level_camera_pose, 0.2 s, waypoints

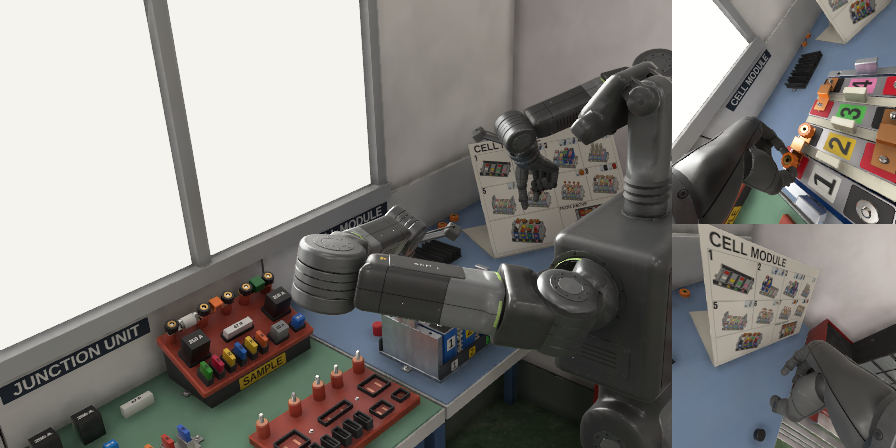R 399 671 1529, 0 100 0, 68 0 73, 21, tips 15 22 124, 15 72 126, 6 44 74, -10 41 66, -22 39 59. L 71 744 1262, 0 100 0, 17 0 -99, 11, tips 16 -29 124, 15 -64 126, 7 -45 62, -10 -43 56, -22 -42 51. Base. Camera 1724, -3 41 91, 100 8 0
R600668632500600500568500573021t500500500i500500500m500500500r500500500l500500500 L518686565500600500517500401011t500500500i500500500m500500500r500500500l500500500 B500500500

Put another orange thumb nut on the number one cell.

R600668632500600499569501573021i499500500m500500499 L518686565500600500517500401015t500503500i500497500
